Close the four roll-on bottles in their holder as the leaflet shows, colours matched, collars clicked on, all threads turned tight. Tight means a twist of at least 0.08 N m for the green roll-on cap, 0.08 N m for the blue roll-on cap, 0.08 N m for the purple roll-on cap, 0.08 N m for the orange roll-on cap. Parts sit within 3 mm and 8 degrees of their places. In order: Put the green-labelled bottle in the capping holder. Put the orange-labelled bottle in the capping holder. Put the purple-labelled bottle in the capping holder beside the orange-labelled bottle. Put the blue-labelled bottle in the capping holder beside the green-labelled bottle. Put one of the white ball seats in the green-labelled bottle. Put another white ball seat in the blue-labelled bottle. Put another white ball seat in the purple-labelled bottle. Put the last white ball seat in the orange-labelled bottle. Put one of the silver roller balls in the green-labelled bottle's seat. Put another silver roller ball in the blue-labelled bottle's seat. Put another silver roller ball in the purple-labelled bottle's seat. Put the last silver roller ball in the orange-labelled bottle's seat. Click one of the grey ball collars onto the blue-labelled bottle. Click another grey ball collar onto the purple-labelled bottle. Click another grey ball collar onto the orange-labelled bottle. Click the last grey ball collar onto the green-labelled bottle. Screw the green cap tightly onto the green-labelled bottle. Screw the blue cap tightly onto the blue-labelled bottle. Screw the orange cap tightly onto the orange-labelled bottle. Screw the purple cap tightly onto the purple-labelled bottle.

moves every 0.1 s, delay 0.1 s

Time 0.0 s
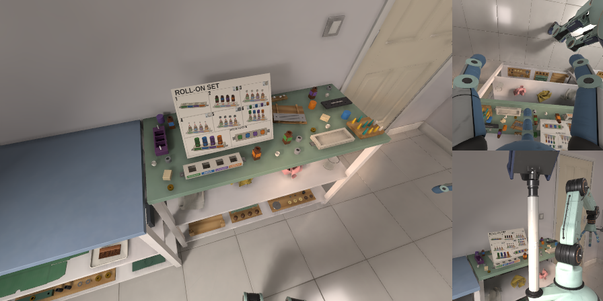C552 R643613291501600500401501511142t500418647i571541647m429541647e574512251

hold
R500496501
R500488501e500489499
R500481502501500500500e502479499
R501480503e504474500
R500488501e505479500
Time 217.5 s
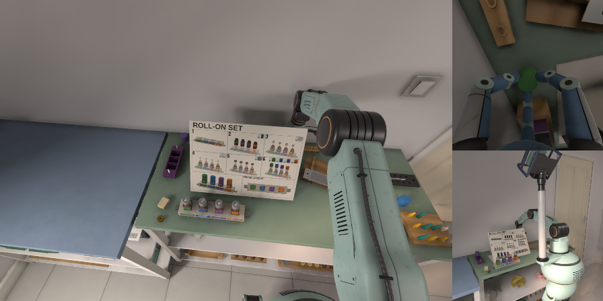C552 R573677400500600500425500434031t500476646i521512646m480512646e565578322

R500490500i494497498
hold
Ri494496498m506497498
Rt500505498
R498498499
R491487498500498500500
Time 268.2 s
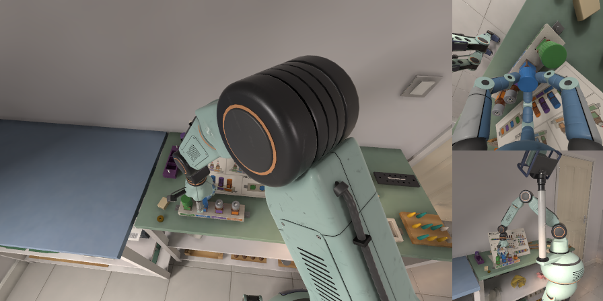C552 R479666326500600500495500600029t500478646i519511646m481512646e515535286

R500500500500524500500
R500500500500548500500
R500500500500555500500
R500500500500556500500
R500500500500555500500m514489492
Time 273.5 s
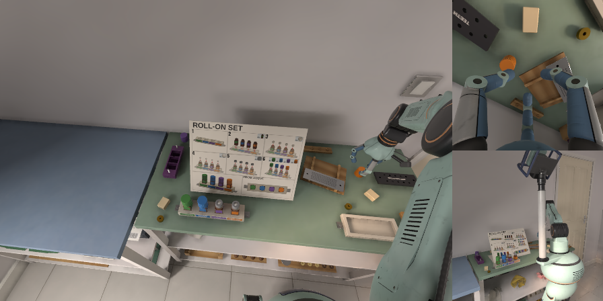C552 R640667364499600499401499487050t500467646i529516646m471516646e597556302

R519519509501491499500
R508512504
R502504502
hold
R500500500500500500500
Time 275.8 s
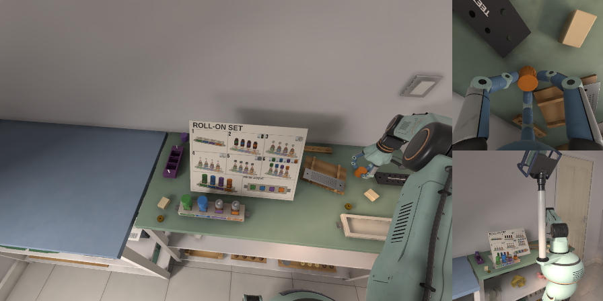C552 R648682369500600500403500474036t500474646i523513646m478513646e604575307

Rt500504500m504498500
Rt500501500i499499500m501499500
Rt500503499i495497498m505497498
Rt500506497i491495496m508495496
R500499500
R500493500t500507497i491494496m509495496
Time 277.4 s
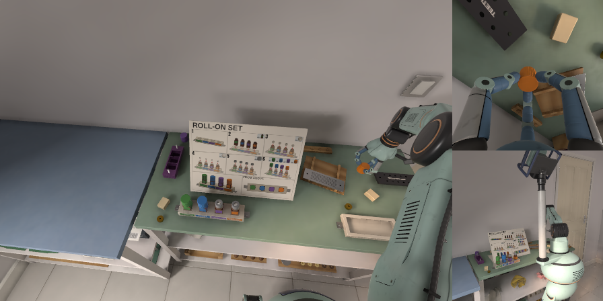C552 R644672367500600500404500471030t500477647i520512646m481511646e602568305

R462473487499487500500
R460472487499486500500
R459472487500486501500
R459471487500486501500
R459471487499485501500
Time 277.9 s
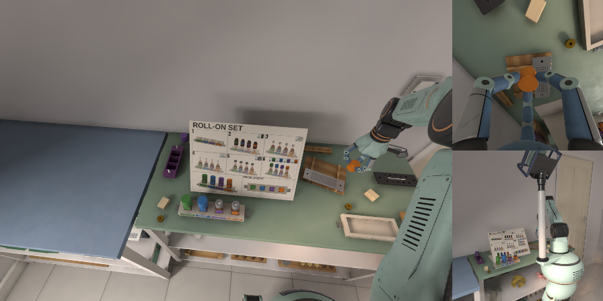C552 R626658361501600501413501452030t500477647i520512646m481511646e590546299

R459473487499485501500
R459474487499486500500
R457477486499486500500
R455482486499486501500
R453487485500486501500
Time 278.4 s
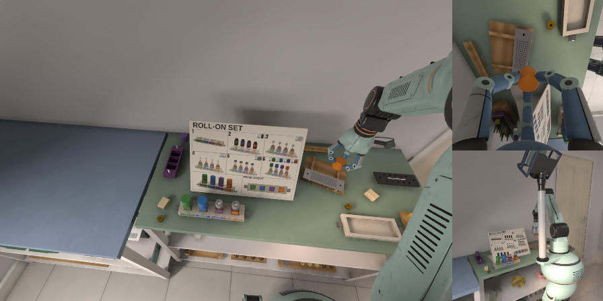C552 R603644354501600500429501429030t500477647i520512646m481511646e575529289

R452491484500485501500
R451495484499485501500
R452499485499486501500
R453500485500486501500
R451501484500486501500
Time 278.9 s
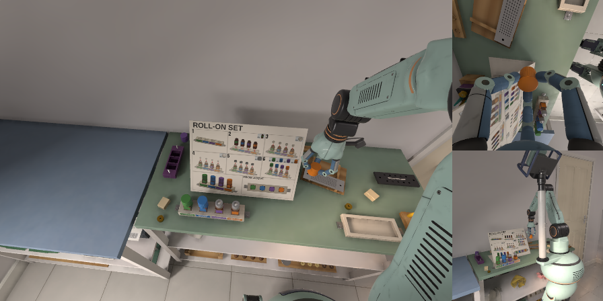C552 R576640345501600500451501413030t500477647i520512646m481511646e563520280

R451502484499486501500
R452503485499486501500
R452504485500486500500
R453504485500486500500
R453505485500486501500
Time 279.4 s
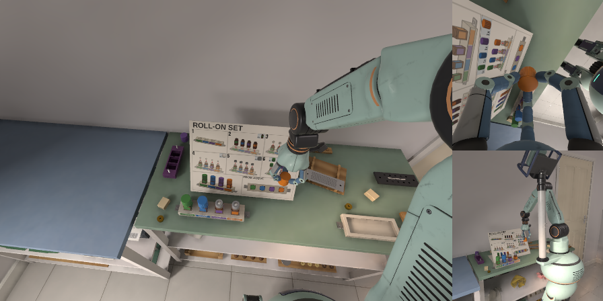C552 R546641335501600500479501402030t500477647i520512646m481511646e553517274

R453506485500486501500
R452506484499485501500
R452507484499486501500
R453510486500486501500
R457513487500487501500
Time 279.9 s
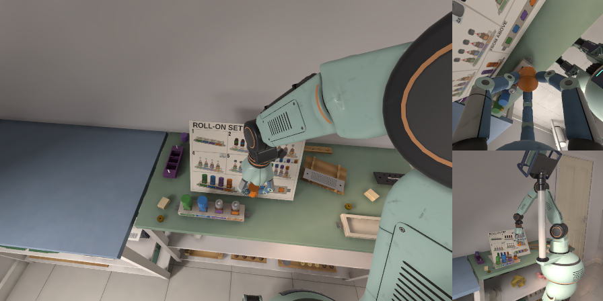C552 R520645326501600500507500400030t500477647i520512646m481511646e543517273

R470517491500492501500
R484518495
R494512499
hold
Rt500507497m508496497
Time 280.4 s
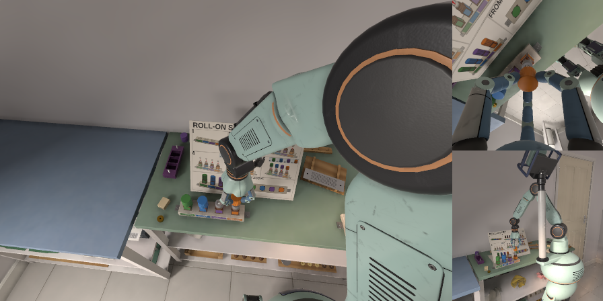C552 R508652322501600500517500401030t500477647i520512646m481511646e535520277

hold
R500501500
R500505500
R501510500501500500500
R501513500502500500500
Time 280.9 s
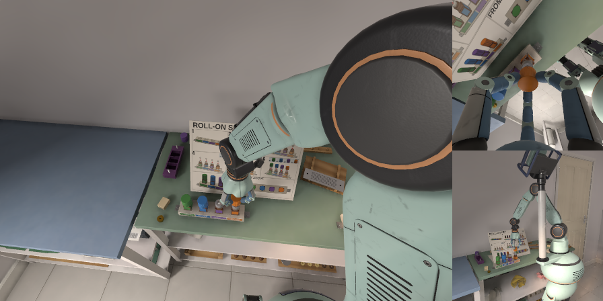C552 R508654323500600501516501401030t500477646i521512646m481511646e535521277

R500512500503500500500
R500510500
R501508500
R501508500
R500509500
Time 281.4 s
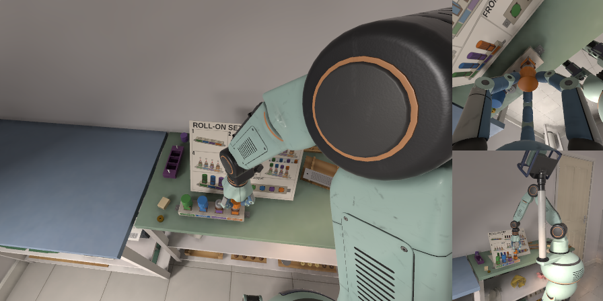C552 R509660323500600503516503401030t500477646i521512646m481511646e533523281

R500510500
R500510500
R500509500500500499500
R500507500
hold
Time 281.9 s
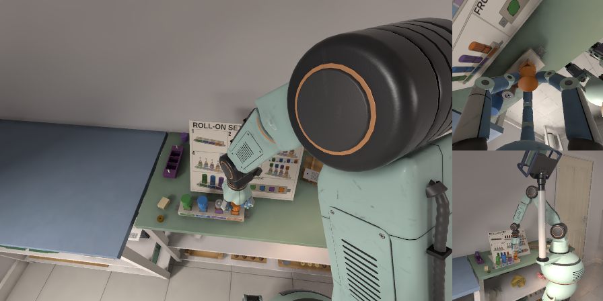C552 R509665323501600503517503401030t500477646i521512646m481511646e531526284

R500501500
hold
hold
R500501501499524501500t500509497i490494496m510495496
R501501502497548501500t500513495i484491493m515492493
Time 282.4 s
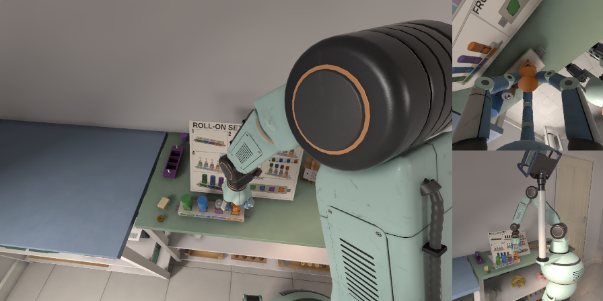C552 R509665323501600503511503401030t500477646i521512646m481511646e530527285

R501501501498556501500t500514494i483491492m516491492
R500501500499557500500i483490492
R500501500500558500500
R500501500500557500500
R500501499500557499500
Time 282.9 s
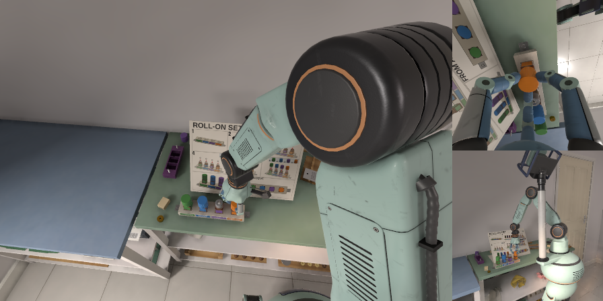C552 R509665323500600500425500433029t500478646i520512646m482512646e531527286

R499501499500556499500
R499501499500556500500
R500501500500557500500
R500501500500556499500
R499501500500557499500
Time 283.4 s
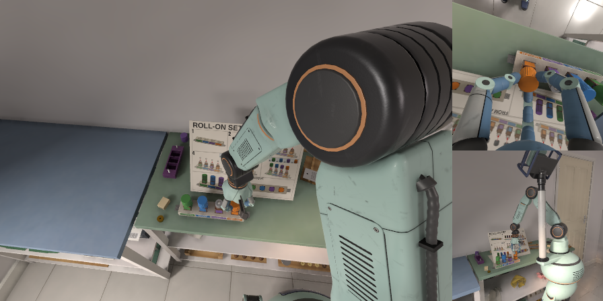C552 R509666323500600500410500544029t500478646i521512646m482512646e531527286

R499501500500557500500
R499501500500557500500
R499501500500557500500
R499501500501557500500
R499501500501557499500
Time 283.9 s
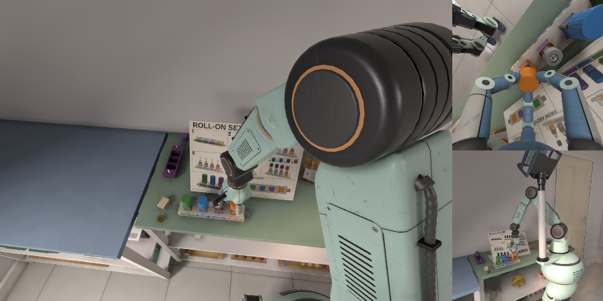C552 R509666323500600500498500600029t500478646i521512646m482512646e531527286

R499501501500556500500
R500501501500556500500
R500501501500558500500i482491492
R500501501500556500500
R500501501500556499500
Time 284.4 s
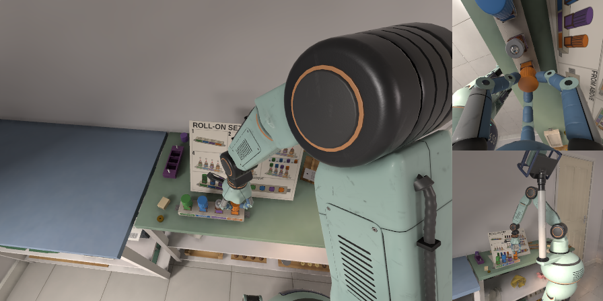C552 R508666323500600500581500558029t500478646i520512646m482512646e531527286

R500501501500557499500
R500501500501556500500
R500501500501557500500
R500501500500553499500
R500501501500532499500
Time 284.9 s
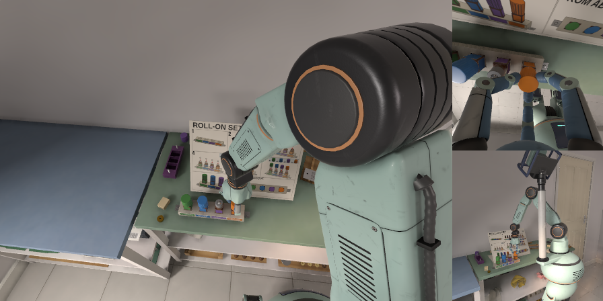C552 R509666323500600500584500446029t500478646i520512646m482512646e531528286

R500501501500511500500
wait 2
Rt500509496i487493494m512493495
Rt500503499i495497499m504498499
Rt500499500i501500500m499500500
Rt500497500i503502500m497502500
R500501500t500496500i504502500m497502500
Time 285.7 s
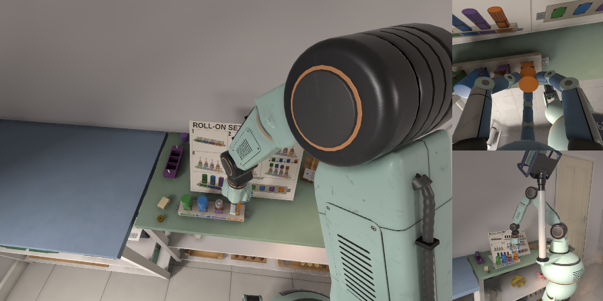C552 R509666323500600500573500431030t500478646i521513647m481512646e531528286

hold
Ri501501500
hold
R500499500500496500500
R500497500500477500500
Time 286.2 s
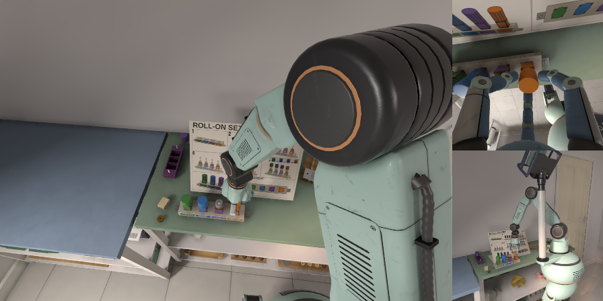C552 R509666323500600500573500432038t500474646i524515647m477514647e531528286

R500495499500457500500
R500496499500448501500
R500498500500446501500t500499500m499500500
R500500501500445500500i501500500m498500500
R500500500500445500500t500498500
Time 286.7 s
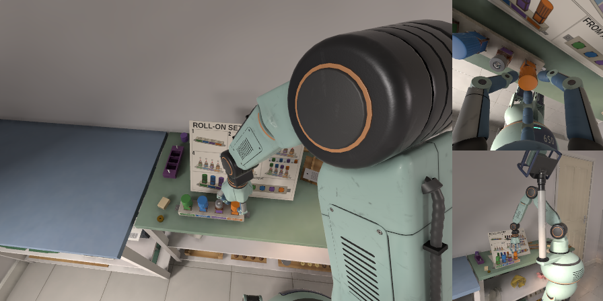C552 R509665323500600500599500489038t500474646i524515647m477514647e531527285

R500500500499445501500
R500500500499446501500
R500500500500446501500
R500500500500446500500
R500500500500446500500
